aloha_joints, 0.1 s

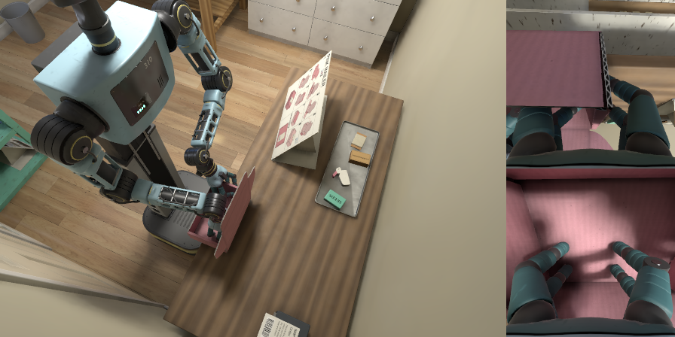R joints -4 -2 -13 92 -3 -89 -79, 372 -149 17, 0 0 -100, -3 100 0, 56, tips 19 -36 131, 19 37 131, -19 37 131, -19 -36 131. L joints 20 15 -83 94 -9 -78 -3, 338 -7 35, 51 1 -86, -3 100 -1, 21, tips 19 17 129, 19 -20 130, -19 -14 129, -19 17 130. Torso joints 858. Base. Camera 609 -398 1113, -19 43 -89, 91 41 0
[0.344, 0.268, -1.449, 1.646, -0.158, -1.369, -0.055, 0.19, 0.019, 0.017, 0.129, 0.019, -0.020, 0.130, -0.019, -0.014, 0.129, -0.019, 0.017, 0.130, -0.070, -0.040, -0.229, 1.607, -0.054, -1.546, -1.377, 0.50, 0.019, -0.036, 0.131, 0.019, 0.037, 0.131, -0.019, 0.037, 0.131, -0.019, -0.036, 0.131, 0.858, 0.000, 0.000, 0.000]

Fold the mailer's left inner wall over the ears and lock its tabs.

[0.348, 0.275, -1.447, 1.656, -0.151, -1.381, -0.067, 0.05, 0.019, 0.009, 0.126, 0.019, -0.001, 0.123, -0.019, 0.003, 0.122, -0.019, -0.004, 0.121, -0.066, -0.040, -0.230, 1.565, -0.058, -1.507, -1.371, 0.59, 0.018, -0.038, 0.131, 0.019, 0.045, 0.133, -0.019, 0.035, 0.132, -0.019, -0.037, 0.132, 0.857, 0.000, 0.000, 0.000]
